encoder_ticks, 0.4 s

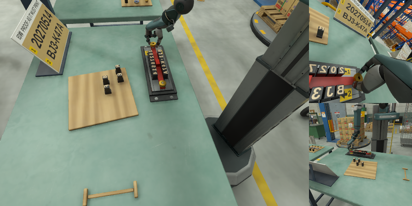R joints 58 73 101 -32 0, 352 -432 58, 0 0 -100, 53 -85 0, 13, tips 15 29 124, 15 68 125, 7 45 62. Torso joints 930. Base. Camera 717 200 555, -32 -51 -80, -88 48 4
2704,2882,3198,1689,2051,13,15,29,124,15,68,125,7,45,62,930,0,0,2048

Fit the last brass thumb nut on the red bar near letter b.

2704,2895,3187,1688,2051,0,17,39,122,17,57,123,7,45,62,930,0,0,2048
